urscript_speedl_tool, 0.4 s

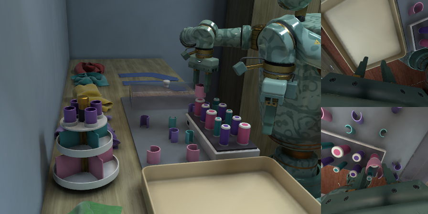R 171 378 1200, 0 100 -1, -68 1 73, 43. L 267 310 703, 0 100 -1, 41 1 91, 37. Base. Camera 1331, 1 36 93, 100 -4 0

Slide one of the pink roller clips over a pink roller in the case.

speedl(in_tool([-0.002, -0.002, 0.028, 0.00, 0.00, 0.02]), a=5) # right
rq_move(180) # right
speedl(in_tool([0.000, 0.000, 0.000, 0.00, 0.00, 0.00]), a=5) # left
rq_move(169) # left
set_base([0.000, 0.000, 0.000])
